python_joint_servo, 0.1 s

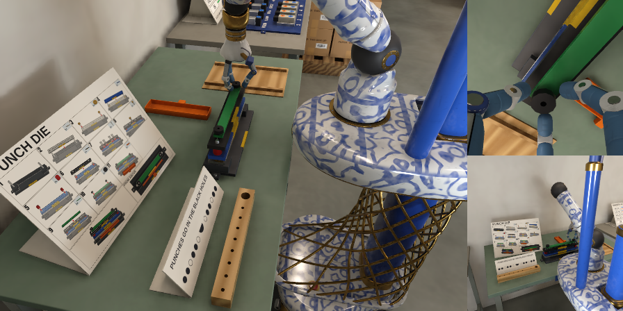R joints -34 43 -66 121 52 52 -70, 423 -120 956, -1 0 -100, 99 12 -1, 37, tips 0 -26 147, 23 13 146, -23 13 146. Torso joints 593. Base. Camera 233 854 1530, 15 -73 -66, -98 -20 0
arm.servo_j([-0.589, 0.746, -1.147, 2.115, 0.899, 0.907, -1.215])
arm.gripper.move(0.037)
arm.move_thumb(0.000, -0.026, 0.147)
arm.move_index(0.023, 0.013, 0.146)
arm.move_middle(-0.023, 0.013, 0.146)
torso.move(0.593)
base.move(0.000, 0.000, 0.000)

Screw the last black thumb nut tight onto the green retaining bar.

arm.servo_j([-0.533, 0.672, -1.051, 2.117, 0.808, 0.836, -1.630])
arm.move_thumb(0.000, -0.025, 0.147)
torso.move(0.594)
